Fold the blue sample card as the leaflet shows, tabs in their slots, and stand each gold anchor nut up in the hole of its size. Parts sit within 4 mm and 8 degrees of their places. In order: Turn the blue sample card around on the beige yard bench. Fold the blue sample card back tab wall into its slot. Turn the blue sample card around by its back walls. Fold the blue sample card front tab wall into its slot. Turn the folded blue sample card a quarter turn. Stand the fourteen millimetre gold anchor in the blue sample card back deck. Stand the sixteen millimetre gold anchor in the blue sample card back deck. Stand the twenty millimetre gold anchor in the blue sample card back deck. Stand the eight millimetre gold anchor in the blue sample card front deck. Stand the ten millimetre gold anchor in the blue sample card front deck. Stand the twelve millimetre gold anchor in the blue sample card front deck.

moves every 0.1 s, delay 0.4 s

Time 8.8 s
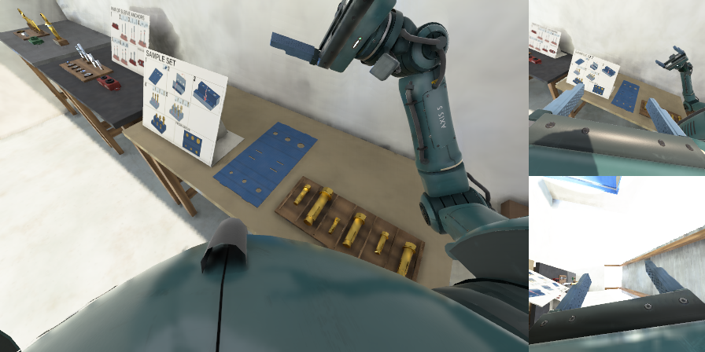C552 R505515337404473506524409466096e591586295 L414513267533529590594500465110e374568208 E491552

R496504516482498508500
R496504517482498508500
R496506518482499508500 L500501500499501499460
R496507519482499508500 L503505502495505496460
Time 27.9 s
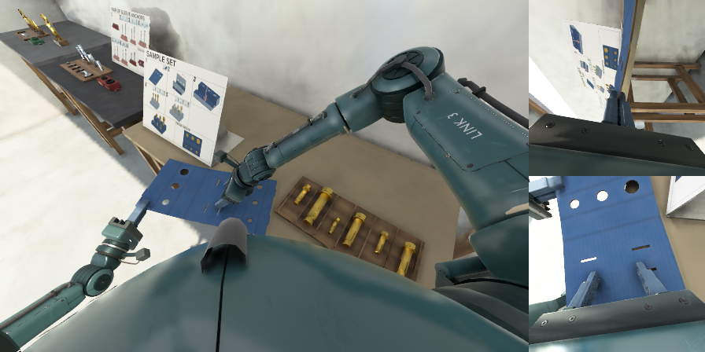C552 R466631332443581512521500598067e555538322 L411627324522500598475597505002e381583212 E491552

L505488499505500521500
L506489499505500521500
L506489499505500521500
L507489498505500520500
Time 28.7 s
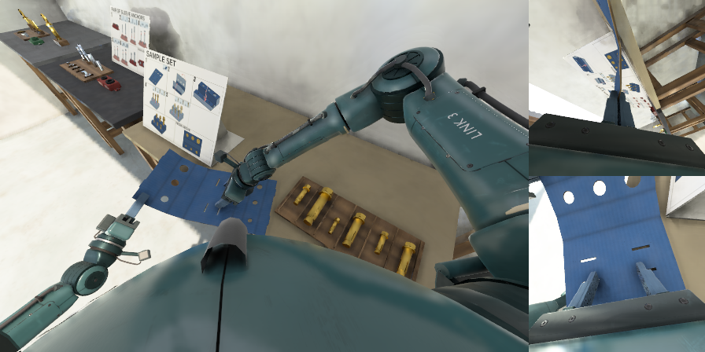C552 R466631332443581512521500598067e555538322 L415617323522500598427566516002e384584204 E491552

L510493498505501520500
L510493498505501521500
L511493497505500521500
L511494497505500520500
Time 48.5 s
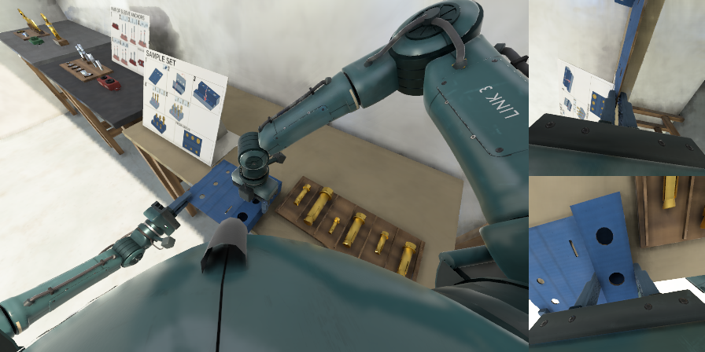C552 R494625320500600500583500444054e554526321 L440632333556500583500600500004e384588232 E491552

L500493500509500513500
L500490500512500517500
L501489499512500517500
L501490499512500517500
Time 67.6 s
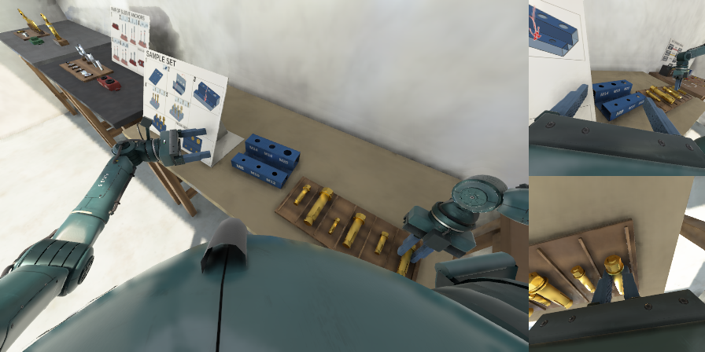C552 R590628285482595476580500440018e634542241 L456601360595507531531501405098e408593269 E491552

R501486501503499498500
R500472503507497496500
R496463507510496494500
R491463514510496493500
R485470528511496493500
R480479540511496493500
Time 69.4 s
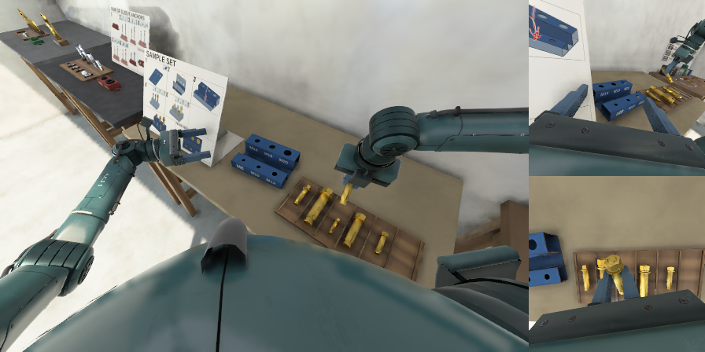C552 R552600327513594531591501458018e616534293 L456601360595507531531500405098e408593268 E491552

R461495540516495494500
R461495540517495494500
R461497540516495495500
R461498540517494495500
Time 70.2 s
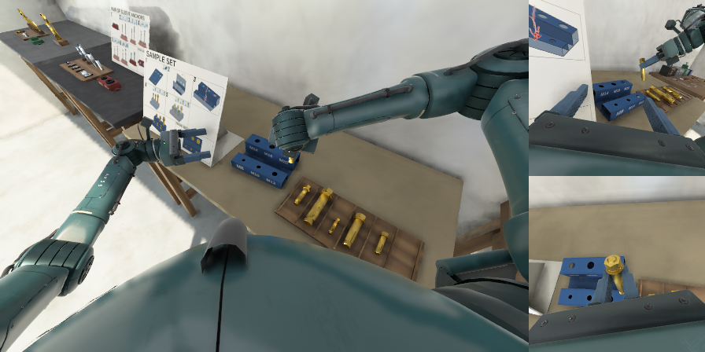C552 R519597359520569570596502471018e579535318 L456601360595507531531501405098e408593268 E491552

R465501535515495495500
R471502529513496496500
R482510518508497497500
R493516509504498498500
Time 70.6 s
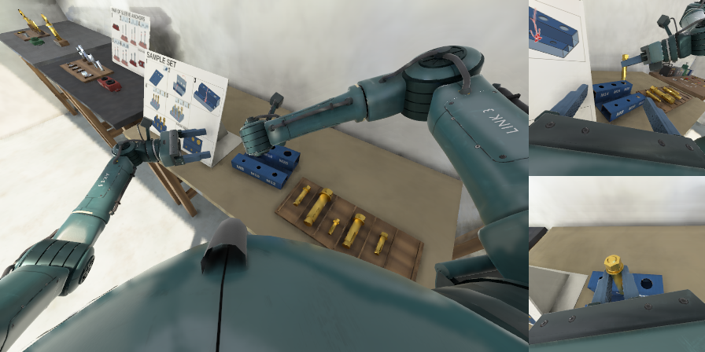C552 R502596375517548586598502479018e560537322 L456601360595507531531500405098e408593269 E491552

R500512504
R501505501
hold
hold
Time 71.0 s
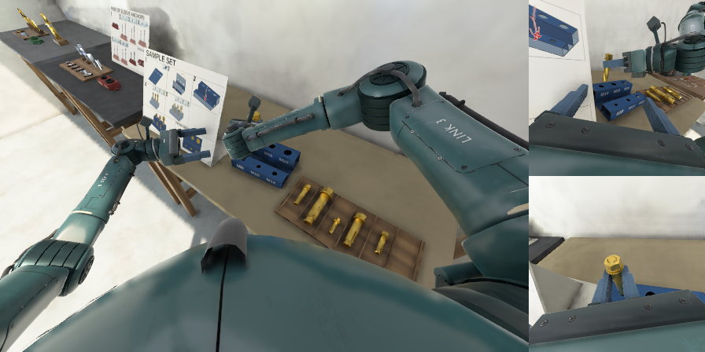C552 R493599384515536592599500483018e549543321 L456601360595507531531501405098e408593268 E491552

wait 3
R501502503
R502505505
R501507503
R500508501e497502499
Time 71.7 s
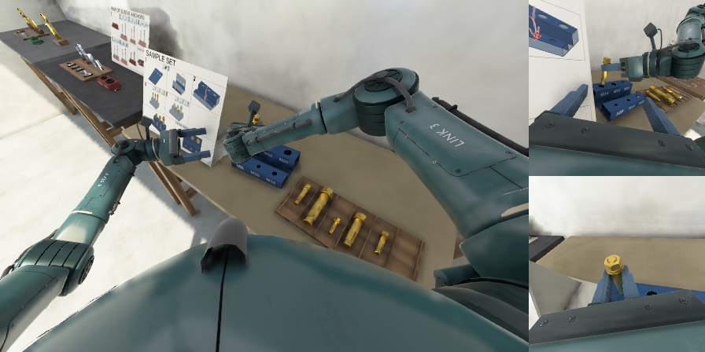C552 R493600384515536592599500484018e549544321 L456601360595507531531501405098e408593268 E491552

R500509499
R500508500
R500506500
hold
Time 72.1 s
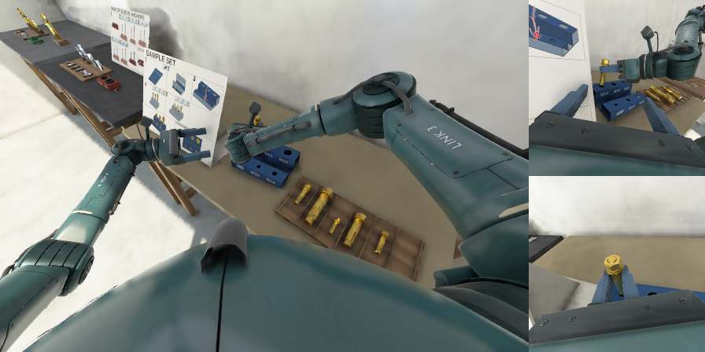C552 R493602385515536592599500484018e549546321 L456601360595507531531501405098e408593268 E491552

hold
hold
R500506500500500501500
R500513500
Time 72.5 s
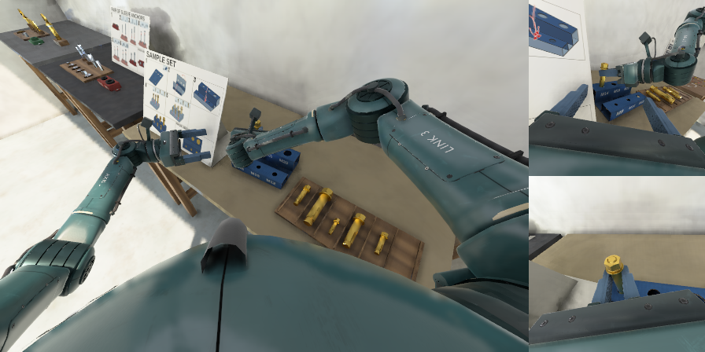C552 R493606385515536592599500484018e548548320 L456601360595507531531500405098e409593269 E491552

R500520499
R499521498
R499519498500500500500e493511498
R500515499
R500507500
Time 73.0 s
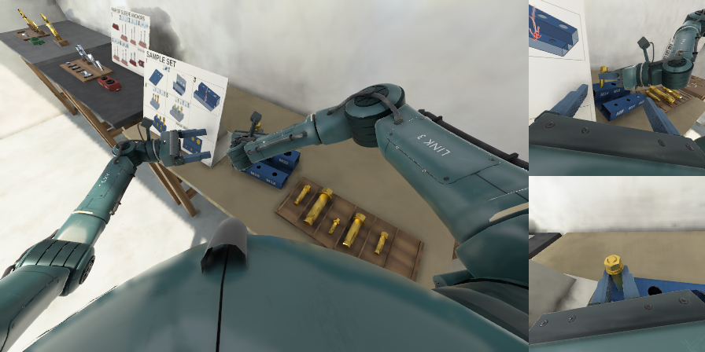C552 R494610386515536592599501484018e547550320 L456601360595507531531500405098e409593269 E491552

hold
hold
hold
R500502499499500500518
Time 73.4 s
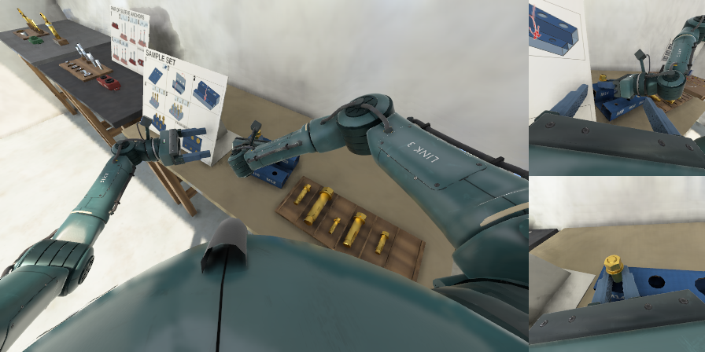C552 R493616385515536592599501483018e545554319 L456600360595507531531500405098e408593268 E491552

hold
hold
hold
hold
hold
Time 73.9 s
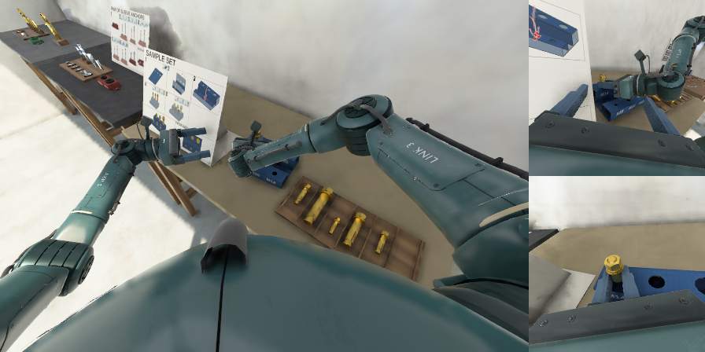C552 R493616385515536592599500483027e545554319 L456600360595507531531501405098e408593269 E491552

R499499493
R497494481
R499488471497501501506
R507484466493502503500e516481505
R517485467488504504500
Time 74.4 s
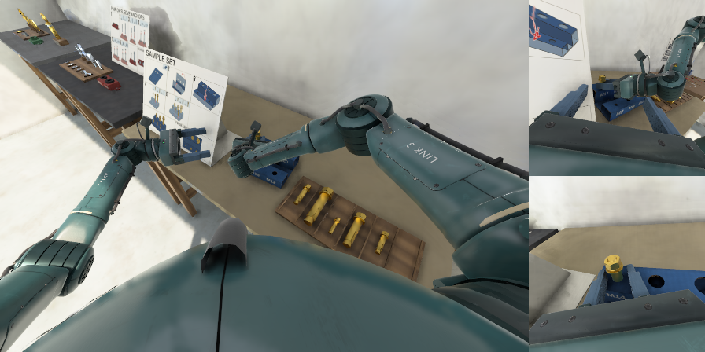C552 R493616385515536592599500483036e545554319 L456600360595507531531501405098e408593269 E491552

R523487472484505505500
R526490476482505505500
R528491478482505505500
R528491477482505505500
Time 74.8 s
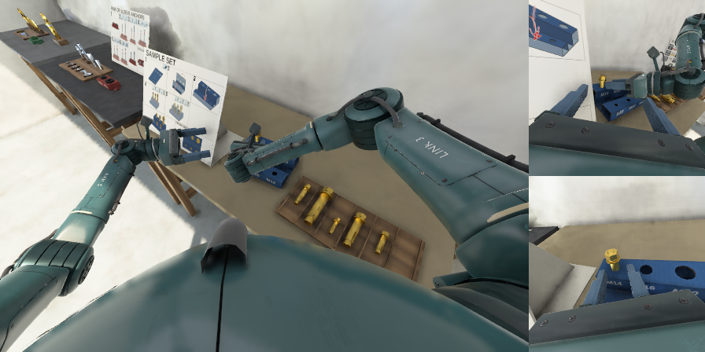C552 R495611373515543589598502482036e552547321 L456600360595507530531501405098e408593269 E491552

R528491477482505506500e535486495
R528492477482505506500
R528492477482506506500
R528494476482505506500
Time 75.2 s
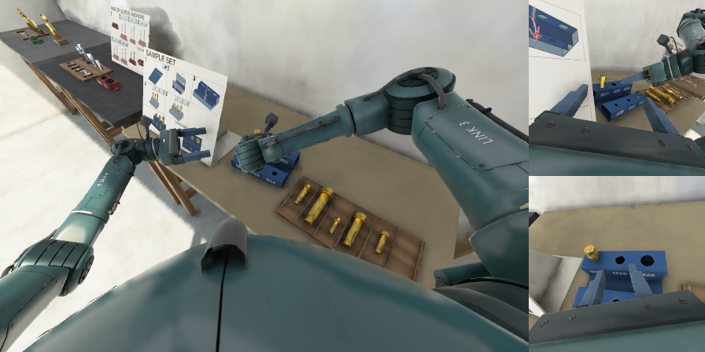C552 R505607362517565574597503475042e567542321 L456600360595507531531501405098e408593269 E491552

R528495475482505506500
R528497475482505506500
R528498474482505507500e535496483 Le501500500
R528499474482505507500
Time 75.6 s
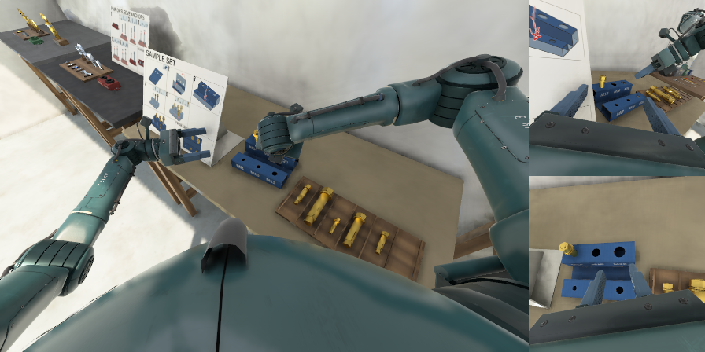C552 R515604354516580557595504468042e578539318 L456600360595507531531501405098e408593269 E491552

R529501474483505507500
R529504473483505507500
R529506472483505508500
R529507473483505508500
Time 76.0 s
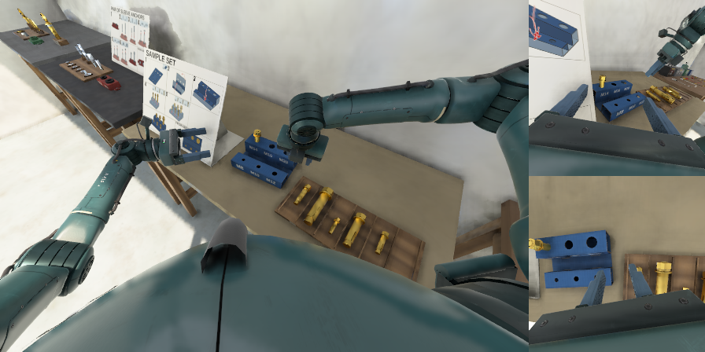C552 R527603343511593534592503461042e593537312 L456600360595507531531501405098e409593268 E491552

R530510472483505509500
R530512472483505509500
R530513472484505509500
R530513472484505509500
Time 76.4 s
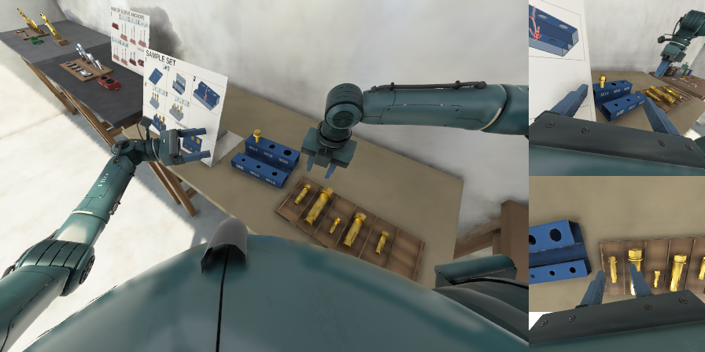C552 R540604331500600507588503453042e611539299 L456601360595507531531501405098e409593269 E491552

R531514471484505509500
R529512474485504509500
R524510478487504507500
R517507485491503505500
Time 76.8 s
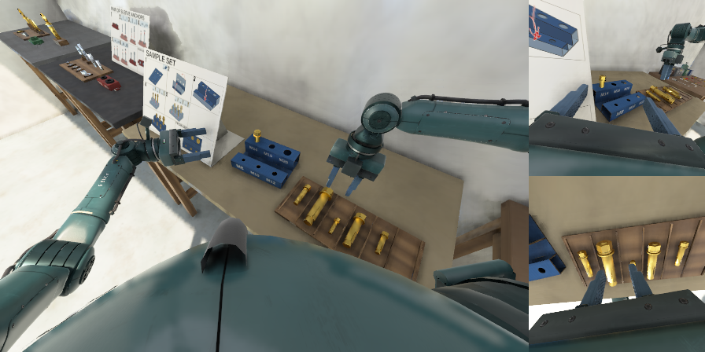C552 R551608321489598486585502447042e620541289 L456601360595507531531501405098e409593269 E491552

R508504492
hold
hold
hold
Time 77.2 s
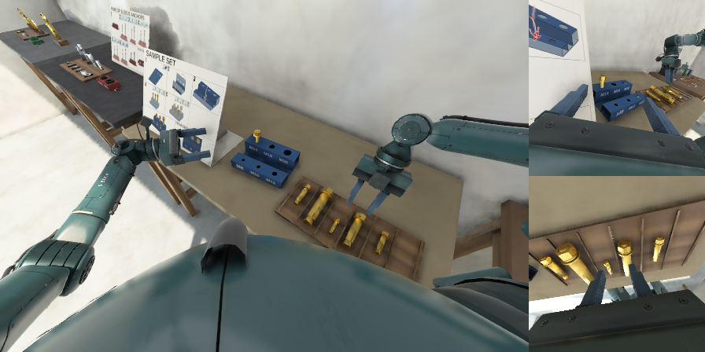C552 R563613310476591467581501442042e627542277 L456601360595507531531501405098e409593269 E491552

hold
R498511495500500500494
R497522491
R497525489499501500493
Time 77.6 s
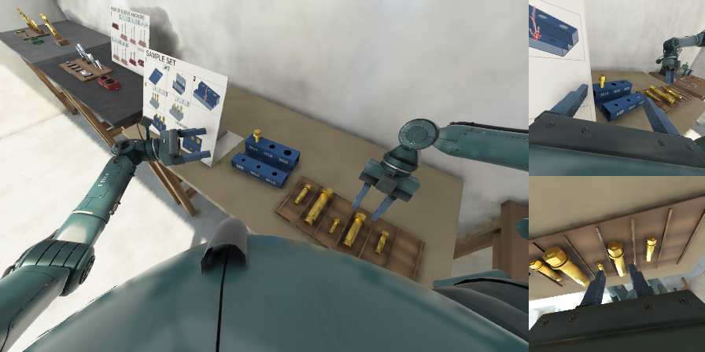C552 R565614308473589464580500441042e628543275 L456601360595507531531501405098e409593269 E491552

R497521492
R496519493e498501505
R496517495
R497510497
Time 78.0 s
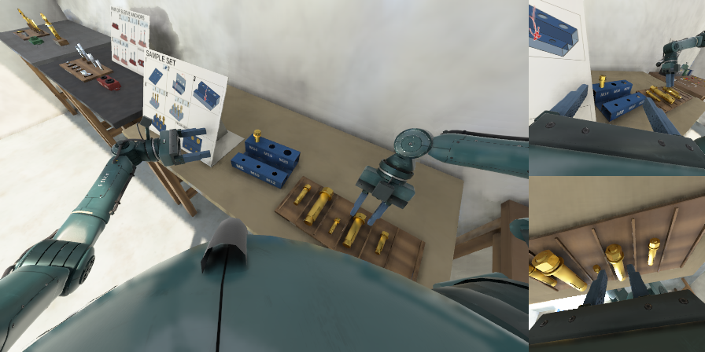C552 R564620306473589464581500441033e627543275 L456601360595507531531501405098e409593269 E491552

hold
R499503498500500500494
hold
R500503498499500500494
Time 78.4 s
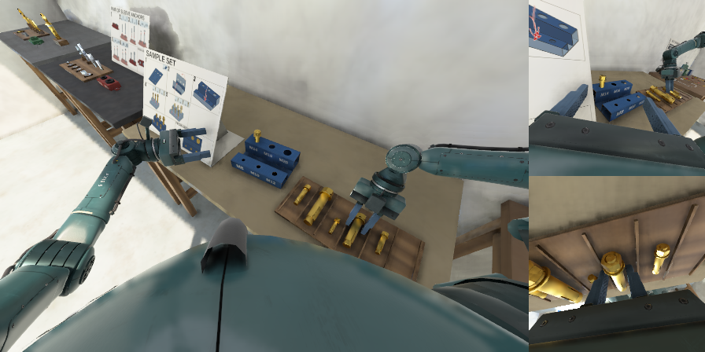C552 R563627303473589464580500440032e626545277 L456601360595507531531501405098e409593269 E491552

R501502498499500499494
hold
R501502498499499499494
hold
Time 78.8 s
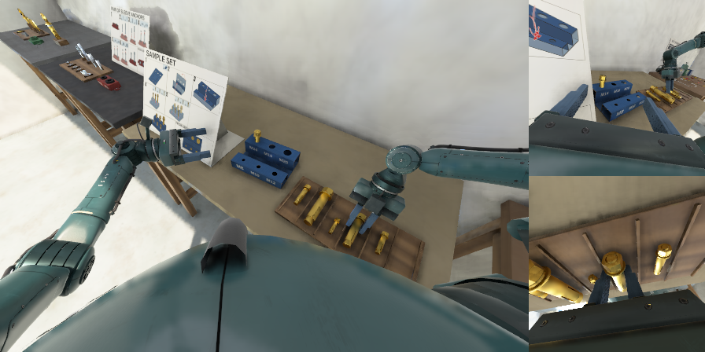C552 R563627303473590465580501440026e627545277 L456601360595507531531501405098e409593269 E491552

R501502498499500500494
hold
hold
R502489498502499497500
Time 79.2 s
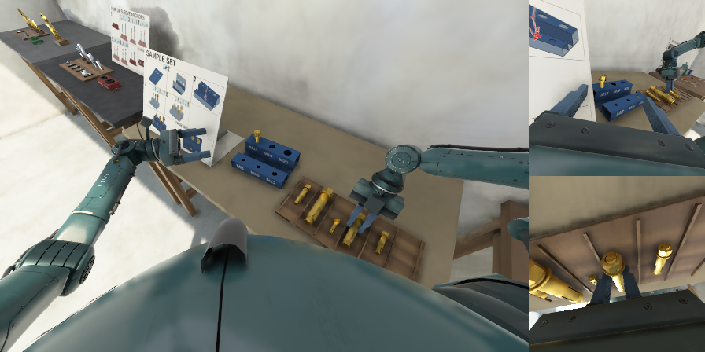C552 R562627303473590465580501440021e626545277 L456601360595507531531501405098e409593269 E491552

R502475500505498495500
R497463507510497493500
R493460514512496492500
R485465523514495491500
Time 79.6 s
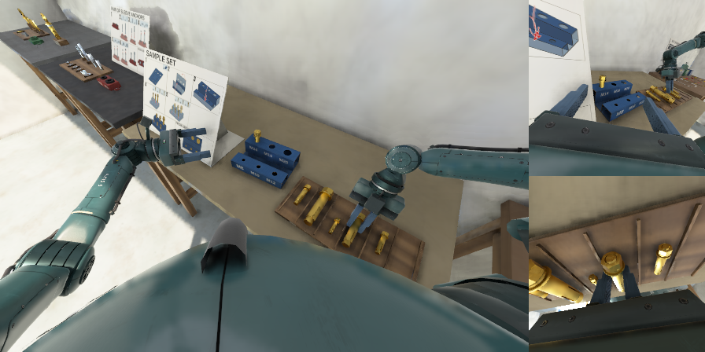C552 R563627303473590465580501440021e627545277 L456601360595507531531501405098e409593269 E491552

R478473530514495491500
R474479535515495491500
R472482538515495491500e477493540
R471484539516495492500e472491540
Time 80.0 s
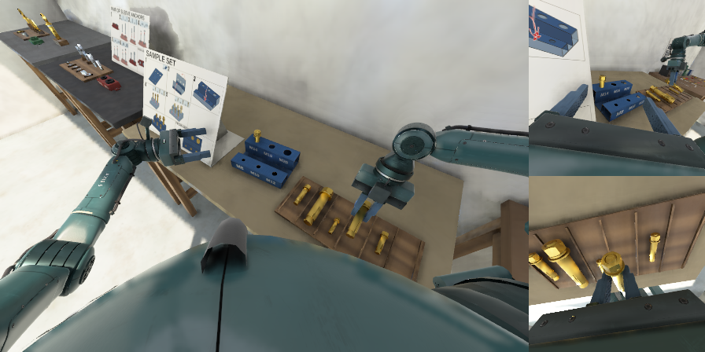C552 R561613307484596478583500444021e628542274 L456601360595507531531501405098e409593269 E491552

R472485538516495492500
R473486537516495492500
R473487537517495492500
R473489535517495492500
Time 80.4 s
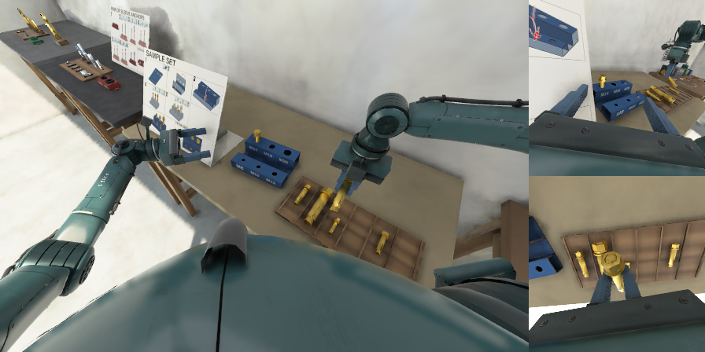C552 R550604322498600499587501450021e620540289 L456601360595507531531501405098e409593269 E491552

R473491535517494493500
R474492534517495493500
R474493534517495493500e467495520
R475495533517495493500e469496517
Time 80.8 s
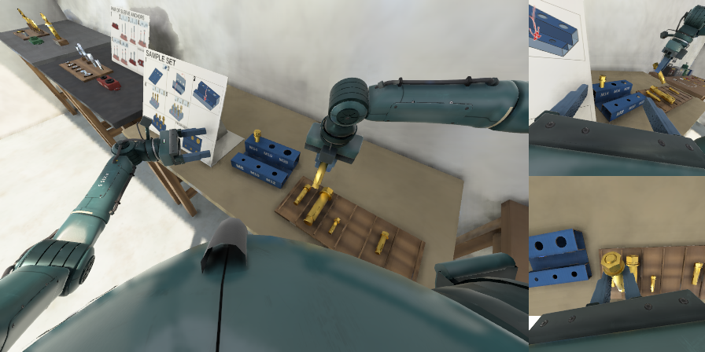C552 R539599337509597523590502457021e607537303 L456601360595507531531501405098e409593268 E491552

R475496533518495494500e469498515
R476497531518495494500
R476497531517494494500
R476499530517494494500
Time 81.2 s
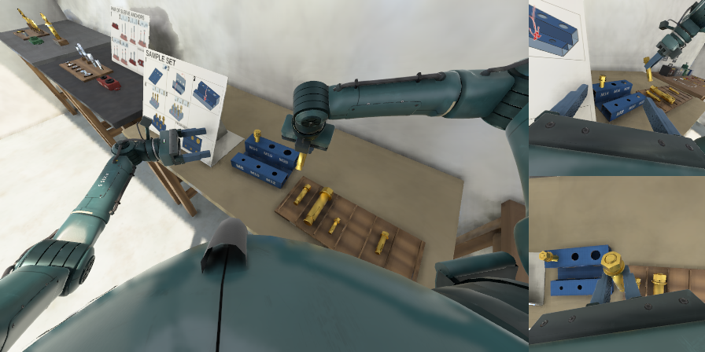C552 R527596351516587546593502464021e593536312 L456600360595507531531501405098e409593268 E491552

R476499531517495494500
R477501529517495494500e469506508
R479503526516495495500e472506505 Le500502500
R486509518511496497500
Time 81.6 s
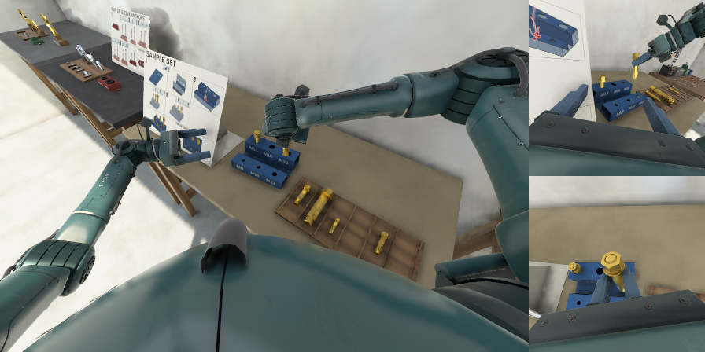C552 R516595366519569570596502473021e577537319 L456601360595507531531500405098e409593268 E491552

R493515509505498498500
R499513503
hold
hold
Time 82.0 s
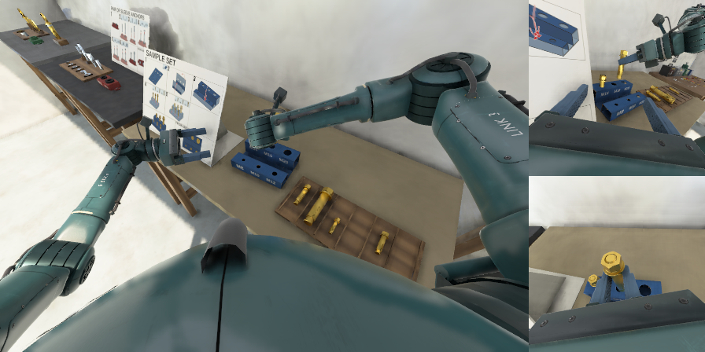C552 R508596376518552583598500478021e568539321 L456601360595507531531501405098e409593268 E491552

hold
hold
hold
hold
R500501500
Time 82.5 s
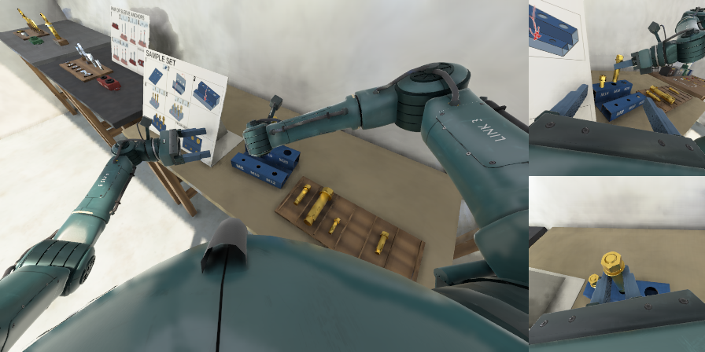C552 R507600377518550584598500479021e565542321 L456601360595507531531501405098e409593268 E491552

R500503500501500500500
R500506499
R500507499
R500508500
R500508500
R500505499
hold
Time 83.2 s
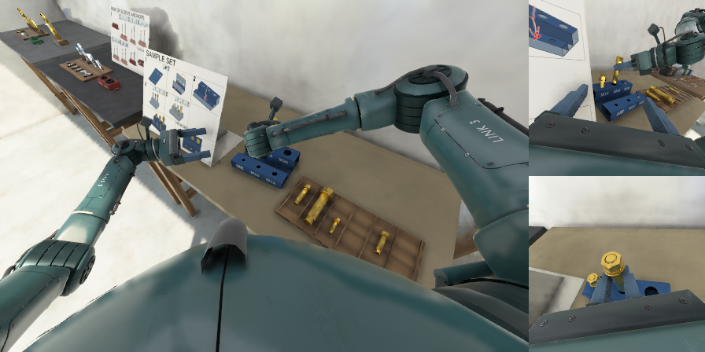C552 R507602377518550585598500479021e564544321 L456601360595507531531500405098e409593268 E491552

hold
hold
hold
R500506500
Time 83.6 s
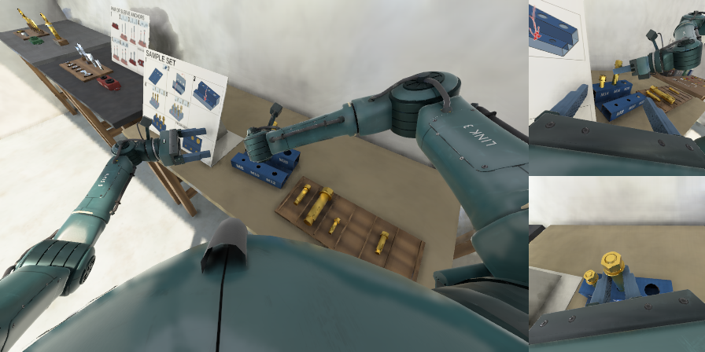C552 R507605377518550585598500479021e564545321 L456601360595507531531500405098e409593268 E491552

R500513499501500500500e495506500
R499520498e492509500
R498521498
R499520498
R500515498
R500508499
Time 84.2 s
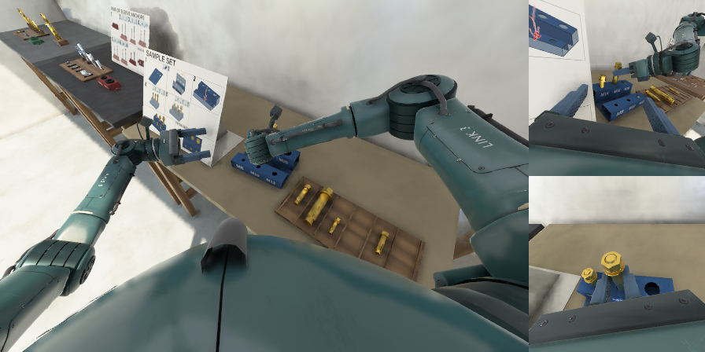C552 R507607377518550585598500479021e563547321 L456601360595507531531501405098e409593268 E491552

hold
hold
R500501500500500500520
hold
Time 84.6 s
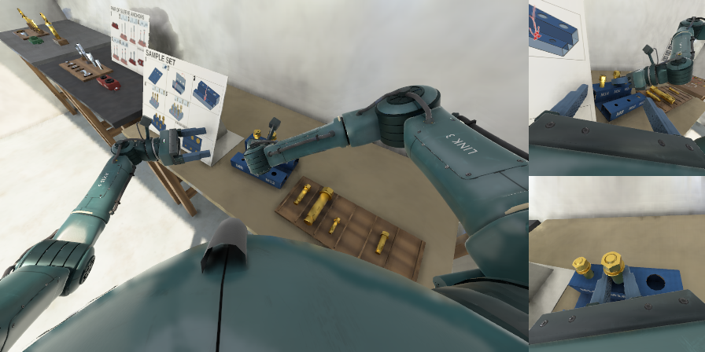C552 R506615377518549585598500479021e561551320 L456600360595507531531501405098e409593268 E491552

hold
R500500500
hold
hold
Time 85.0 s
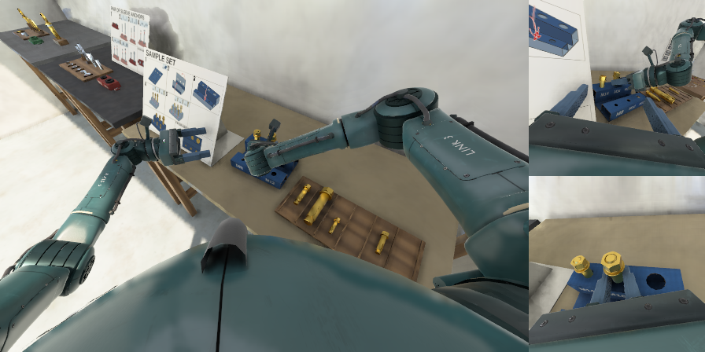C552 R506615377518549585598500479026e561551320 L456600360595507531531501405098e409593269 E491552

R500499498
R497495488
R496489477499501501508
R499485470494502502500e507489501
R505484469490503504500e513484501
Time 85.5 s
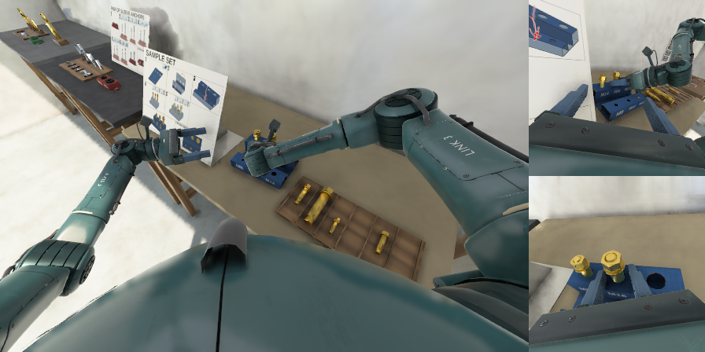C552 R506615377518549585598500479041e561551320 L456600360595507531531501405098e409593269 E491552

R510486475486504505500e521487499
R514489480483505506500e524490497
R516491484482505506500e526490496
R516491484483505506500e523488496
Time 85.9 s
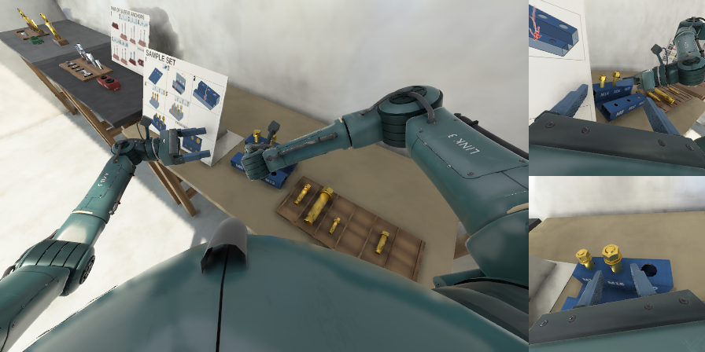C552 R506612369518552583598501478049e562550320 L456600360595507531531501405098e409593269 E491552

R515492484483505506500e523491495
R515491484483505506500
R515493484483505506500
R515494484483504506500
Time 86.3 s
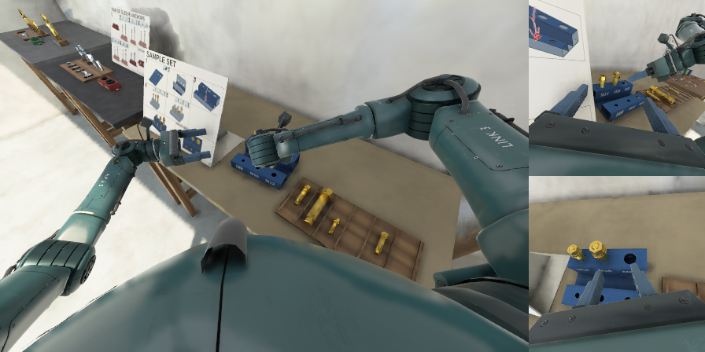C552 R511608359518570569596503472049e572545320 L456601360595507530531501405098e409593269 E491552

R515496484483504506500
R516497483483505507500
R516499482483505507500
R515500483484505507500
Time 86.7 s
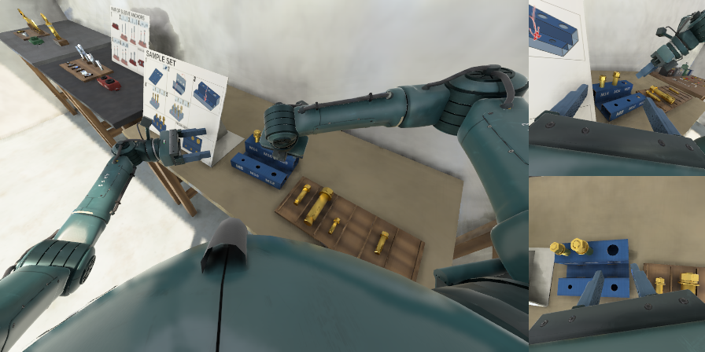C552 R518604352515588545593503464049e584542316 L456601360595507531531501405098e409593269 E491552

R515502483484505508500
R516504482483505508500
R517507481483505508500
R516509482484505509500
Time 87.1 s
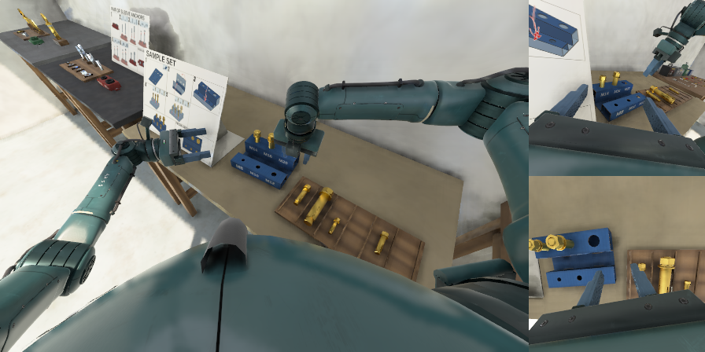C552 R524603344508597522591502458049e593542312 L456601360595507531531501405098e409593269 E491552

R516512482485505509500e521504484
R517513482485504509500e519505484
R517514481485504509500
R516514481484505509500
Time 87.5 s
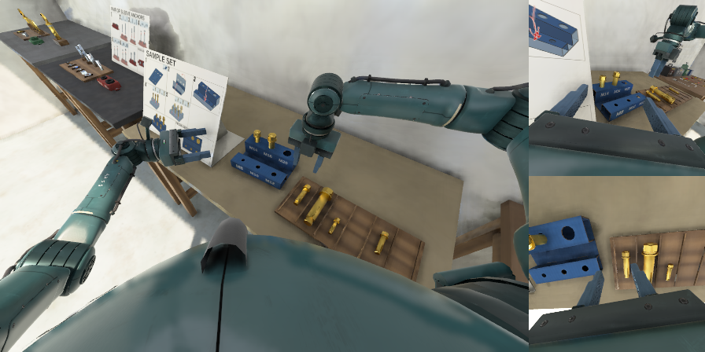C552 R531605337497600498587502451049e602545306 L456601360595507531531501405098e409593269 E491552

R515513483485505509500
R514512485487504508500
R509507490492502505500
hold
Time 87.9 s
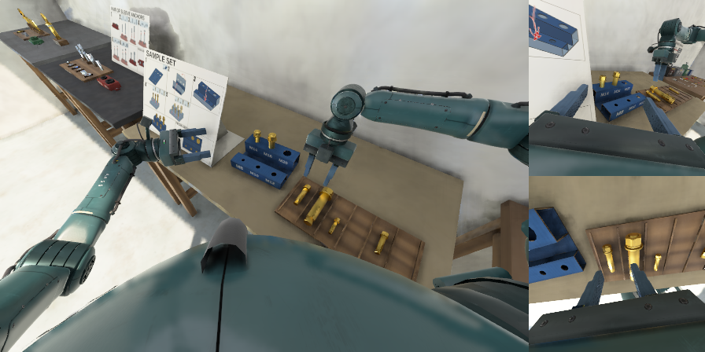C552 R537609330485597480584502446049e608547301 L456601360595507531531501405098e409593269 E491552

R500500500
hold
hold
hold
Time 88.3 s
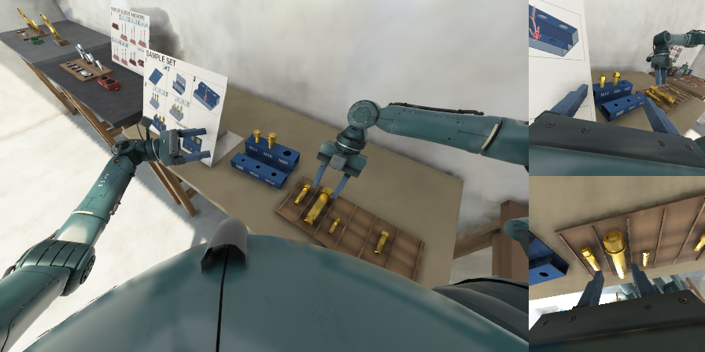C552 R542614324473589464581501441049e613550296 L456601360595507531531501405098e409593269 E491552

R498512495500501500494
R497523491
R496526490
R496521493500500500496
R496519493
